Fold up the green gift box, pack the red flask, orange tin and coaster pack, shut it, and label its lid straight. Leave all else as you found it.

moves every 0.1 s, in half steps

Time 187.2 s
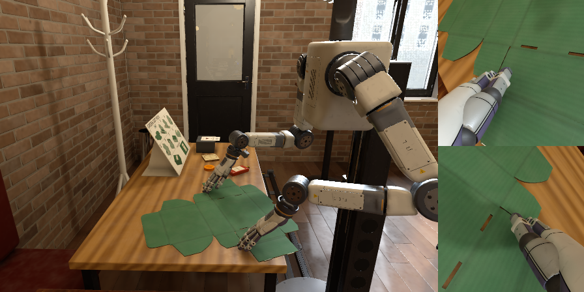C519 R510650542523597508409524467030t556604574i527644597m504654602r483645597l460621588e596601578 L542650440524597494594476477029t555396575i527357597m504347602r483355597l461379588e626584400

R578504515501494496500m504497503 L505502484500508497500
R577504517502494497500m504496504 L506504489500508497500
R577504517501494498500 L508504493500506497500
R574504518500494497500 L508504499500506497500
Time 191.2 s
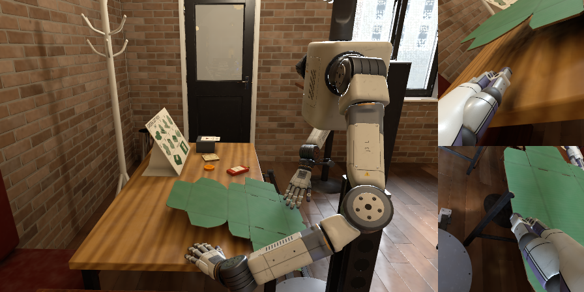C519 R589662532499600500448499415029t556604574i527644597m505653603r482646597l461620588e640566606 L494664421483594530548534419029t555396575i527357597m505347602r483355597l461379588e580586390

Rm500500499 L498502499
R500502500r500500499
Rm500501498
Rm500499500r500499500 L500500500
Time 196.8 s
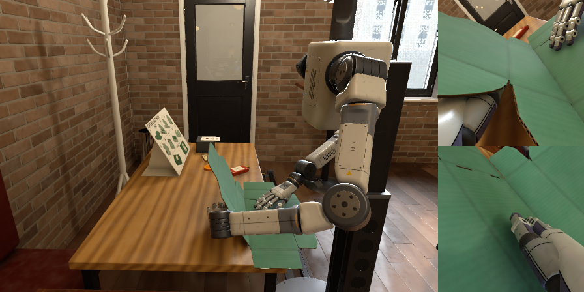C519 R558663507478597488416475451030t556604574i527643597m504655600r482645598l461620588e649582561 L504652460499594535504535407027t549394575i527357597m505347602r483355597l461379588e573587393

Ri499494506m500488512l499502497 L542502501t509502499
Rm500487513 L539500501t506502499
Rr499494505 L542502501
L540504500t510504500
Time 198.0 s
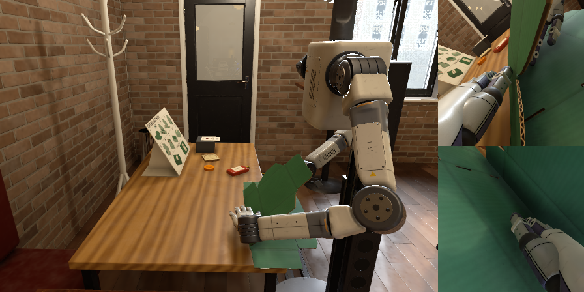C519 R558663507478597488416475451030t556604574i527643597m505654601r483644598l460620589e649582562 L523655461499593536504536407030t557397574i527357597m505347602r483355597l461380589e587585388

Ri499496504 Lt505503501
Rm500486513 Lt499500501
Ri499496505m500485514 Lt501500501
hold
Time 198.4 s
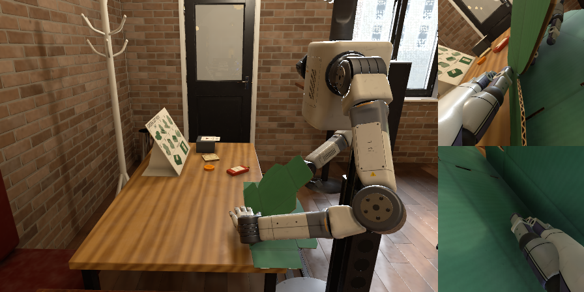C519 R558663507478597488416475451030t556604574i527643597m504654601r483644598l460620588e649582562 L523655461499593536504536407030t557397574i527357597m505347602r483355597l461379588e587585388

Lt502501501
Ri499495506
Ri499494506r499495505
Ri499493507
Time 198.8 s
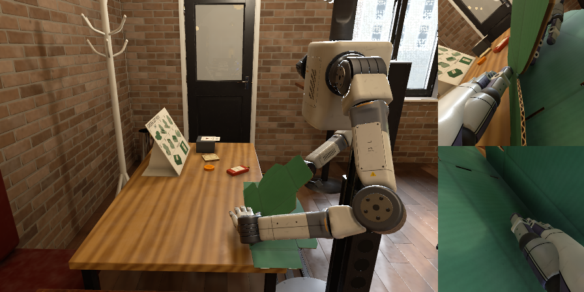C519 R558663507478597488416475451030t556604574i527643598m504654601r482644598l460620588e649582562 L523655461499593536504536407030t557397574i527357597m505347602r483355597l461379588e587585388

Rm501485515r499496505
Ri499496504m501485515
Ri499497503 Lt502501501
Ri500497502m501484515r500495505 Lt501501501
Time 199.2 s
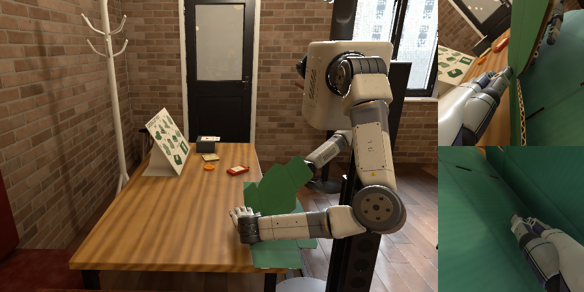C519 R558663507478597488416475451030t556604574i527643597m504654601r482645598l460621588e649582562 L523655461499593536504536407030t557397574i527357597m505347602r483355597l461379588e587585388

Rm501484515r500494506l500502497 Lt502501501
Lt501501501
Ri499497503r499497503
Rm500484515 Lt500501501
L497500500t501501501
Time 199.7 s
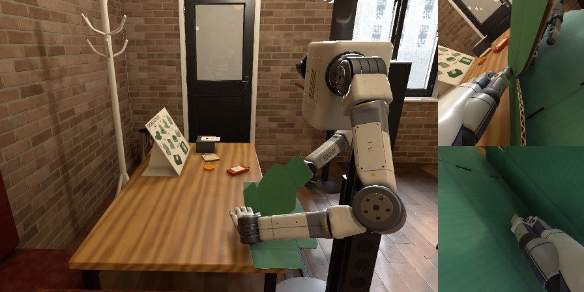C519 R558663507478597488416475451030t556604574i527643597m505654601r482645598l461620588e649582561 L523655461499593536504536407030t556396575i527357597m505347602r483355597l461379588e587585388

Ri499498503m500483515 L487494500
L474486501
Ri500497504 L463484500t501501500
Rr500496504 L457486501t502501500
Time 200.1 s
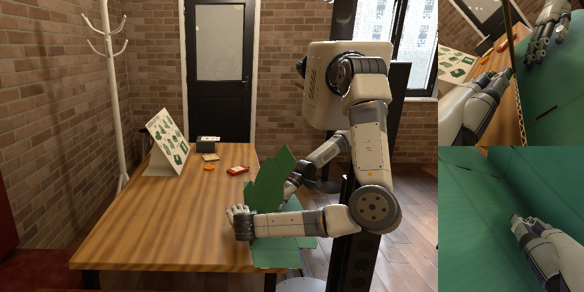C519 R558663507478597488416475451030t556604574i527643597m504654601r482645598l461620588e649582561 L519653461499593536504536407030t556397575i527357597m505347602r483355597l461379588e584585389

Rm501482516 L457492501t501500500l500501500
L460496500
Rr500497503 L463502500
Rm500482517 L466504499t501500499l499496495
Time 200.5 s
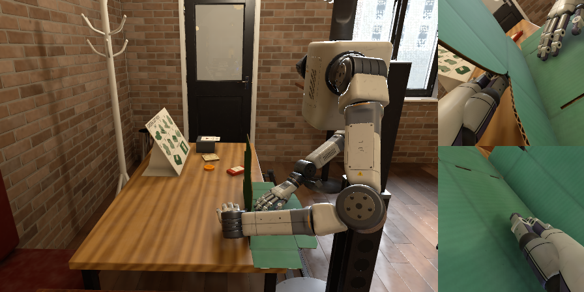C519 R558663507478597488416475451030t556604574i527643597m505654601r482644598l461620588e649582561 L510652461499593536504536407030t556397575i527357597m505347602r483355597l461382591e578587391

L470506500t501500499
L472504501t500500499
L473500500t499500500
Ri499497503m500481517 L473496500
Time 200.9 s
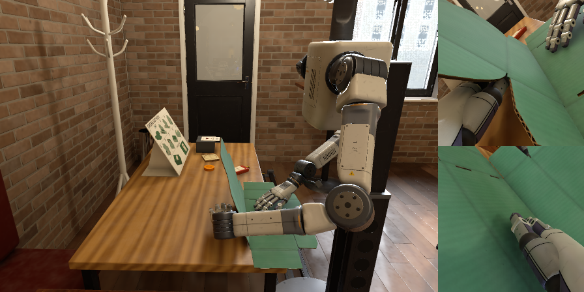C519 R558663507478597488416475451030t556604574i527643597m504654601r482644598l461621588e649582561 L505652461499593536504536407030t556396574i527357597m505347602r483355597l461379588e573587394

L474496501
L476498495
Rr500497504 L487516463
Rm500480517 L496532428
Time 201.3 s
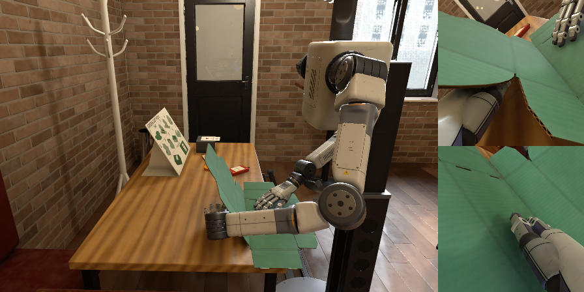C519 R558663507478597488416475451030t556604574i527643597m504654601r483645598l461621588e649582561 L500653458499593536504536407030t556396574i527357597m505347602r483355597l461379588e570587395

L500530406500496500500e503486480
Rr499497503 L497516400500494500500e503482472
Rm500480517 L495504399496494499500e500480470
Rm500480518 L497500400493496500500e501478471
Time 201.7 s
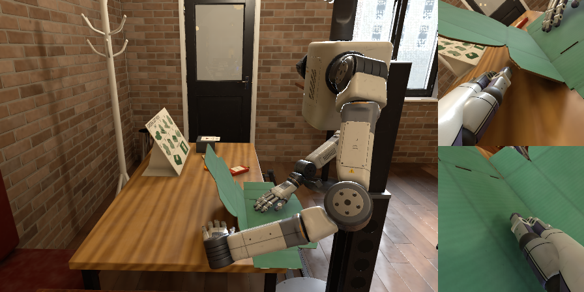C519 R558663507478597488416475451029t556604574i527643597m504654601r482644598l461621588e649582561 L500657437497594535507535407030t556396574i527357597m505347602r483355597l461379588e571584390

L497496400490498500500e500474470
R510518507r500498502 L503496405488498499500e504474468
R513488512509496484500i500498503 L529492424487496498500e531470458
R518458523509490484500 L560488450487494498500
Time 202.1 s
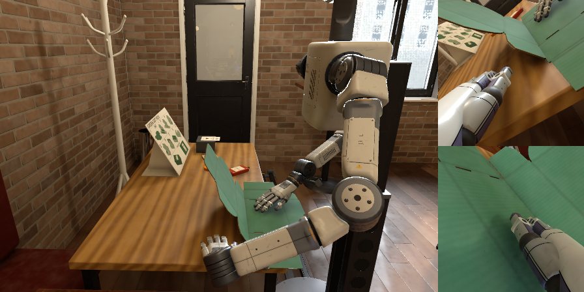C519 R558661508480597489416477450028t556604574i526642599m504651604r482643599l461621588e650581562 L502656418497596528509528404030t556396574i527357597m505347602r483355597l460379588e573578383

R518448543508478486500i500501500r500501500 L583482469488494499500
R514458562507466488500i500502498r500502498 L596480481488494499500
R502466571506462492500i500502497m500505496 L598480485488492499500
R490472570505462494500m500515487r500500499 L597482487490492497500
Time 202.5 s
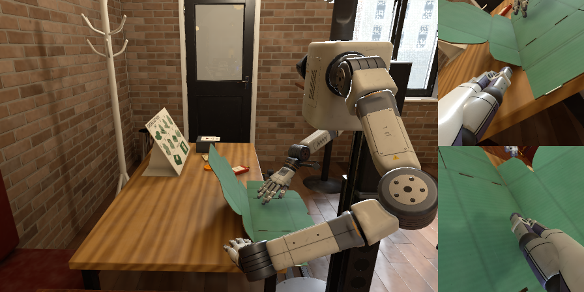C519 R561652519488599490428485433020t556604574i527643598m504636618r482643600l461621588e643578588 L522652412497598519515519403030t556396574i527357597m505347602r483355597l460379588e591567372

R478476563505462494500m500516486r500499500e395478641 L594484495491494498500e561424458
R469480562505462494500m500511489r500503496l500499500 L595488506492494497500e551422465
R466484562506462495500m500506494 L593492526494494498500e539432474
R467486565506462495500 L591494542496494499500
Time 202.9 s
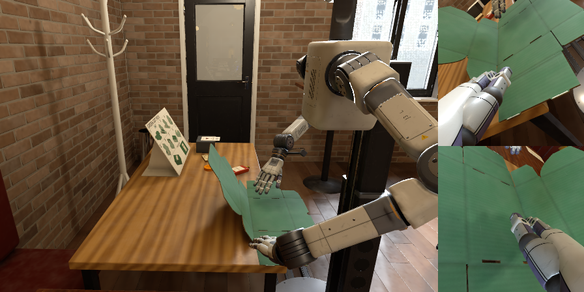C519 R555648532494600492449490415029t556604574i527644597m504652603r483641602l461619590e618572615 L541649413497599512520513403030t556396574i527357597m505347602r483355597l460379588e603552364

R467484565506462495500l499504495 L590494549496494499500
R468484561505466496500 L589494548497494498500
R480490537502478497500 L590494549498494499500l500501500
R494498511 L589494548497494500500
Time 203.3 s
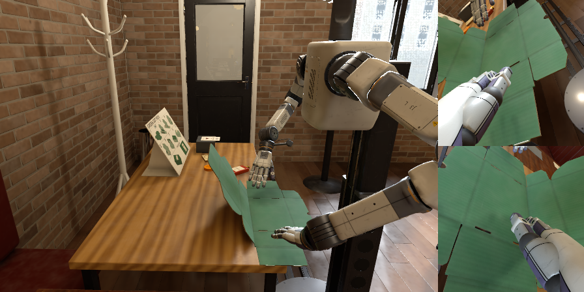C519 R549645544498600495470495405030t556604574i527644597m504654602r483642601l461620589e598560629 L560647424498600509524509403030t556396574i527357597m505347602r483355597l461379588e608542362

R503500500 L592494548496494499500e499468492
L584494545497494498500l499496495e481472489
L551496528498496499500e485486494
L517498510
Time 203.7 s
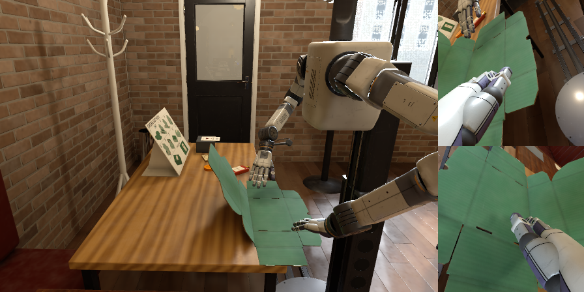C519 R549645544499600495470495405030t556604574i527644597m504654602r483642601l461620588e597560629 L576646432498600506528507404030t556396574i527357597m505347602r483355597l461380589e606536360

hold
hold
hold
hold
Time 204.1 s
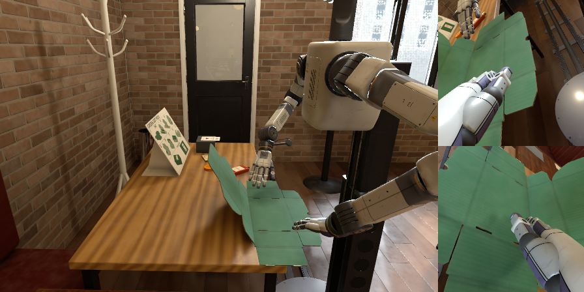C519 R549645544499600495470495405030t556604574i527644597m504654602r483642601l461621588e597560629 L577646432498600507528507404030t556396574i527357597m505347602r483355597l460379588e606536360

hold
hold
R501500498
hold
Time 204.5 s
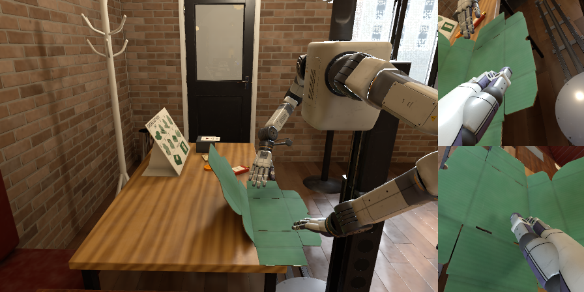C519 R549645544499600495470495405030t556604574i527644597m504654602r483642601l461621588e597560629 L576646432498600507528507404030t556396574i527357597m505347602r483355597l460379588e606536360

hold
hold
Rt500500501i500498502m500498502
Rt500495507i501491509m500478517r500494505l500499500
Rt496488514i502484515m500421521r503448520l502478513
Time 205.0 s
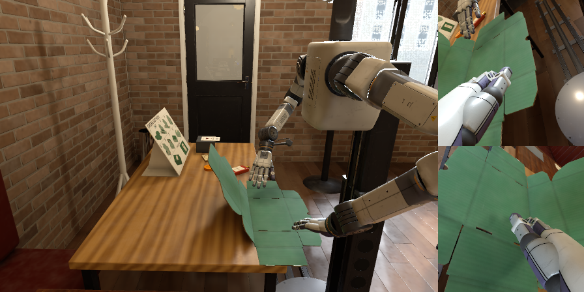C519 R550645544499600495470495405026t556603576i527641600m504648607r483640603l461620589e597560629 L576646432498600507528507404030t556396574i527357597m505347602r483355597l460379588e606536360

Rt488482517i502473520m501393483r506405496l511436510
Rt478481513i502479514m501416445r507409454l516420477
Rt483487508m501464446r505450440l512444453
Rt490494502i500492504l508481457
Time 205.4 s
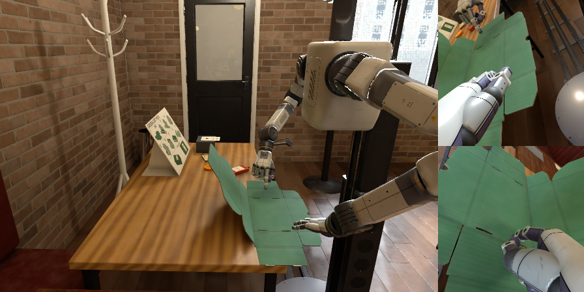C519 R550645544499600495470495405000t536582594i529615619m505540573r490537574l475538574e597560629 L576646432498600507528507404030t556396574i527357597m505347602r483355597l460379588e606536360

Rt498497499m500500493
Rt499497500m500501495r500501494
R500496500t500497501l500500498 L500496500
R500482500t500498501e504484498 L500484500e500484500
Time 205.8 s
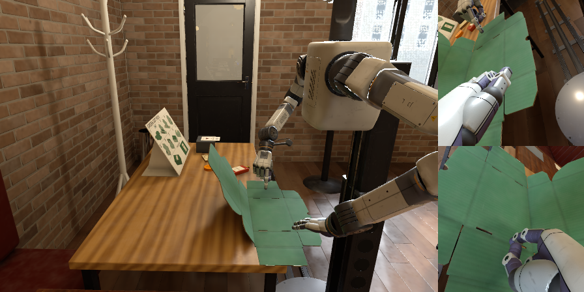C519 R550644544499600495470495405000t533579594i529610621m505540565r490537560l478537555e597560629 L576646432498600507528507404030t556396574i527357597m505347602r483355597l460379588e606536360

R500466500t499499500e504466498 L500466500e502466501
R500452500e503454500 L500452500e500452500
R500448500e500450503 L500448500e492448497
R500448500e500450503 L500448500l500501500e494448498
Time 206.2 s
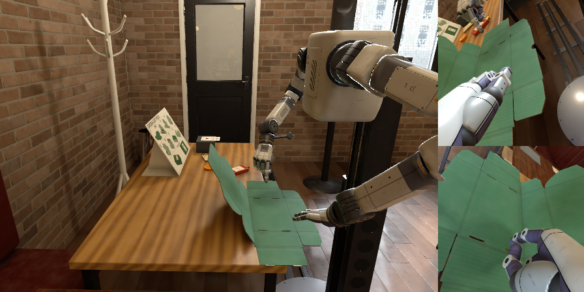C519 R550635544499600495470495405000t532578594i529610621m505540564r490538559l478537554e598551629 L576637432498600507528507404030t556396574i527357597m505347602r483355597l460379588e605527360

R499454502e500454500 L500454500e502454501
R500468500e500462497 L500468500e514470505
R500484500 L500484500l499496495
R500496500
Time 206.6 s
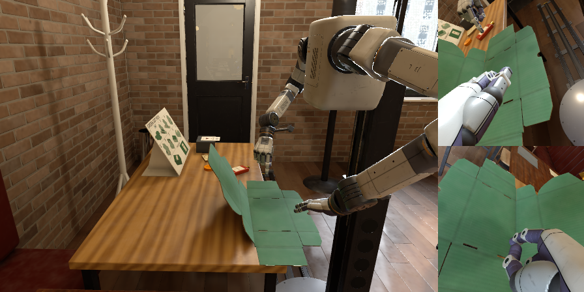C519 R550628544499600495470495405000t532578594i529610621m505540564r490538559l478537554e598543629 L576629432498600507528507404030t556396574i527357597m505347602r483355597l461381590e606520360

hold
hold
L500500500
hold
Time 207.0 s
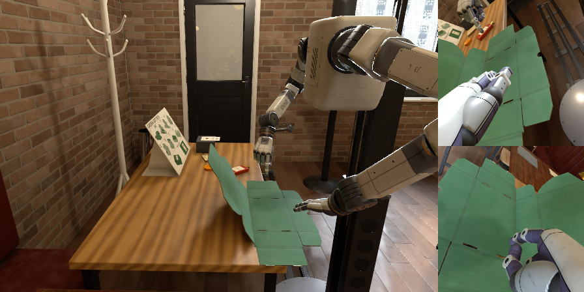C519 R549628544499600495470495405000t532578594i529610621m505540564r490538559l478537554e598544629 L576630432498600507528507404030t556396574i527357597m505347602r483355597l460379588e606520360

Re519510491
Re540522480
R501500498e553530472
Re555534466
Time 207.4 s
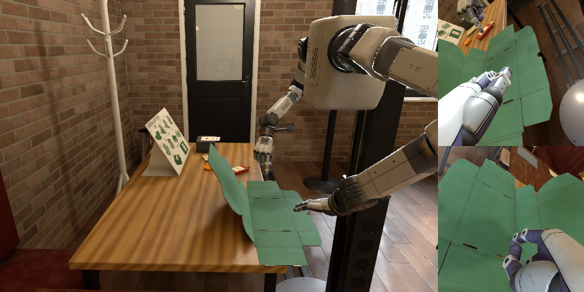C519 R549628544499600495470494405000t532578594i529610621m505540564r490538559l478537554e605547625 L576630432498600507528507404030t556396574i527357597m505347602r483355597l460379588e607520360

Re556538462
Re559540454
Re559540447
Re558540438
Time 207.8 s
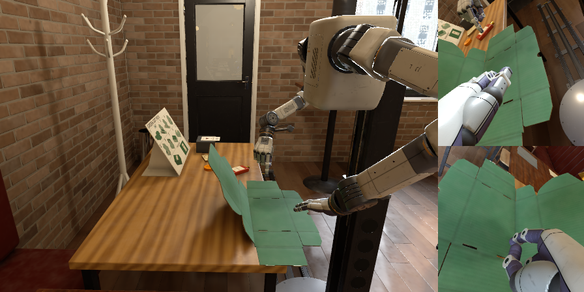C519 R549628544499600494470494405000t532578594i529610621m505540564r490538559l478537554e617555616 L576630432498600507528507404030t556396574i527357597m505347602r483355597l460379588e606520360

Re557544430
R500500500502500501500e551544424
Re546542417 Ll500498497
Re539540410
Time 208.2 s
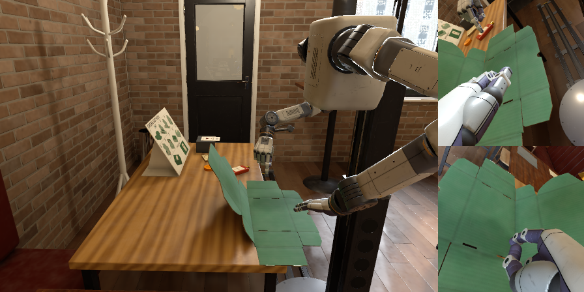C519 R549628544498600495470494405000t532578594i529610621m505540564r490538559l478537554e628564600 L577630432498600507528507404030t556396574i527357597m505347602r483355597l460379588e606520360

Re533538405
Re522530419
hold
hold
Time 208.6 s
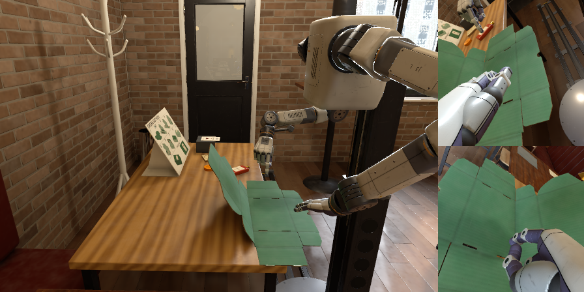C519 R550628544498600495470495405000t532578594i529610621m505540564r490538559l478537554e633570585 L577630432498600507528507404030t556396574i527357597m505347602r483355597l461379588e606520360

hold
R502502504501500498500 L498504496498502499500
R523514519510500497500 L494524471490508497500
R545528536519498494500e530478507 L491544441480516497500
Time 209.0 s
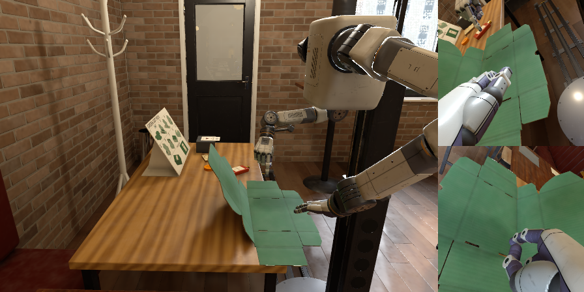C519 R551629546499600498470498405000t532578594i529610621m505540564r490538559l478537554e634569586 L576632430499600504526504403030t556396574i527357597m505347602r483355597l461379588e605520360

R556534546523496492500e535474506 L489556427475522497500
R559534548525496493500 L490560426474522495500
R559536548525496493500 L494564431478518496500
R554536548523498492500 L500562443485512496500
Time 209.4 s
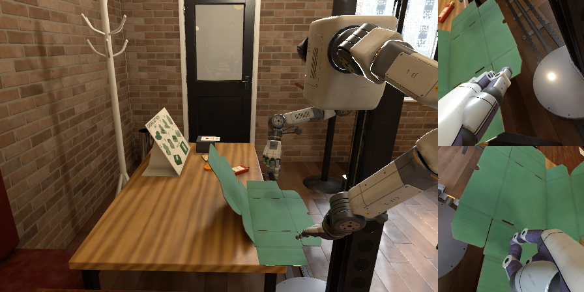C519 R564637557504599515473516405000t532578594i529610621m505540564r490538559l478537554e641563588 L574644414501599486511486402030t556396574i527357597m505347602r483355597l461379588e605527362

R544544545519498494500 L502542467491506498500
R533552542514498495500 L500518487
R518542526 L500508497
R506526509 L500512500
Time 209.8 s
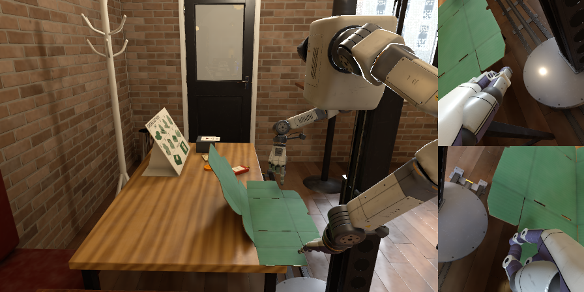C519 R571646565507597525475526407000t532578594i529610621m505540564r490538559l478537554e643561589 L575650409501598482508482402030t556396574i527357597m505347602r483355597l461379588e606531363

R500516500e498508489 L499516502
R498514499e498508489 L497514500
R488508499 L491508498
R478504499 L483504500
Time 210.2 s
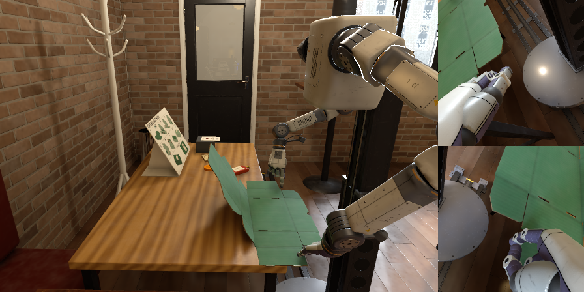C519 R570649565507597525475526407000t532578594i529610621m505540564r490538559l478537554e642562588 L574653409501598483508483402030t556396574i527357597m505347602r483355597l461379588e607534365

R474500501 L477500501
R474500501 L476500499
R473500500502502501500 L476500499r499501501
R476500499 L476500499500502500500
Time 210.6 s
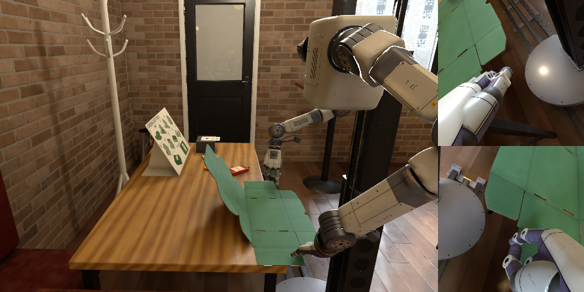C519 R565649565507597525474526407000t532578594i529610621m505540564r490538559l478537554e638565588 L569653410501598483508483402030t556396574i527357597m505347602r483355597l461379588e606536365

R484498498 L478500499
R496494499 L480500500
R508474499 L487500500
R512450497 L496496499
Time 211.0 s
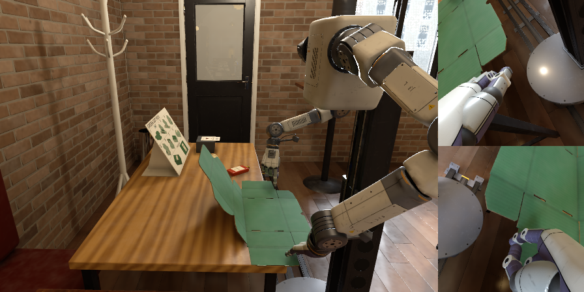C519 R563647565507596525474526407000t532578594i529610621m505540564r490538559l478537554e638565588 L565653410501598483507483402030t556396574i527357597m505347602r482355597l461379588e605538366

R499440482e513492500 L507474500
R484448468e497510488 L513450502l500501500
R483470473 L499440519
R493490490 L482450534
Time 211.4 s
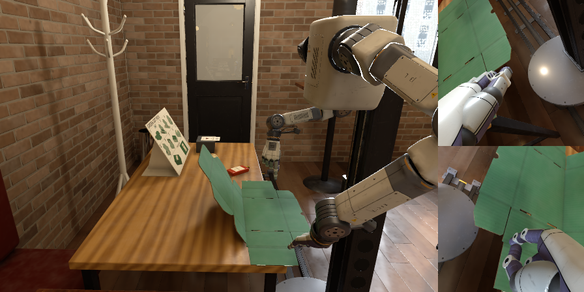C519 R562636560507596526474526407000t532578594i529610621m505540564r490538559l478537554e638565588 L566644411501598483507483402030t556396574i527357597m505347602r482356598l461381590e603529362

L484468528l499496495
hold
hold
hold
